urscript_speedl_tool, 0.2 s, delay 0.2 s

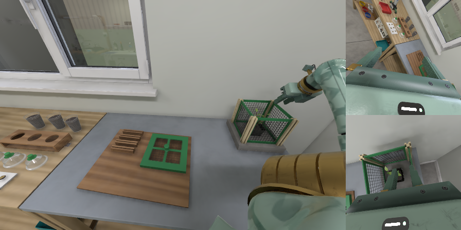R 516 285 515, 6 82 57, 100 0 -10, 32. L -403 98 -187, -40 50 77, 66 -42 62, 110. Base. Head -42 35. Camera 522, 0 58 82, 100 0 0

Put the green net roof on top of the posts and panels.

speedl(in_tool([-0.035, -0.235, -0.013, 0.01, -0.04, 0.01]), a=5) # right
rq_move(164) # right
speedl(in_tool([0.000, 0.000, 0.000, 0.00, 0.00, 0.00]), a=5) # left
rq_move(0) # left
set_base([0.000, 0.000, 0.00])
set_head([0.00, 0.00])
